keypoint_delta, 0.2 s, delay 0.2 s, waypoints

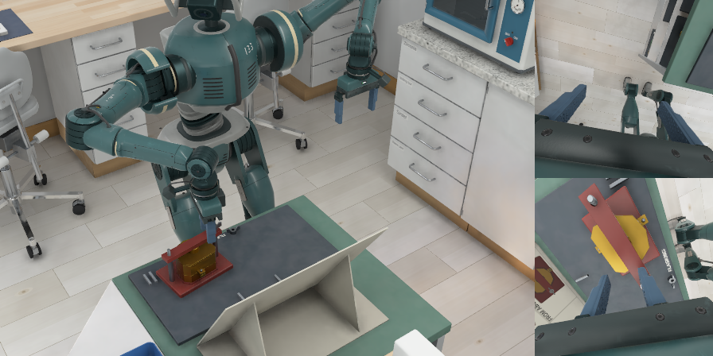R -156 1154 1303, 0 100 0, -36 0 93, 43. L 239 1060 1698, 0 100 0, -82 0 -57, 110. Base. Camera 1297, -1 61 80, 100 1 0

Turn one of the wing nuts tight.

R519501532509500500490499501 L500500500 B500501500
